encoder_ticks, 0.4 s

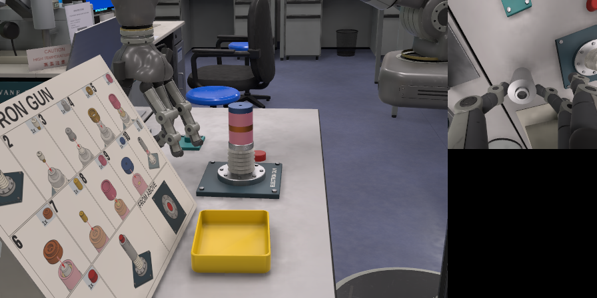R joints -27 61 43 53 -66 92 -134, 575 512 88, 0 0 -100, -98 21 0, 48, tips 0 -37 176, 30 98 175, 0 34 178, -30 95 177. Torso joints 736. Camera 109 1430 427, 30 -89 -34, -95 -31 -2
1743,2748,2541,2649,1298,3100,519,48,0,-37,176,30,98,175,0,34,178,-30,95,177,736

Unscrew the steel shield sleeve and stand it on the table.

1746,2750,2541,2658,1300,3088,526,33,0,-17,170,30,98,176,0,4,168,-30,94,177,737
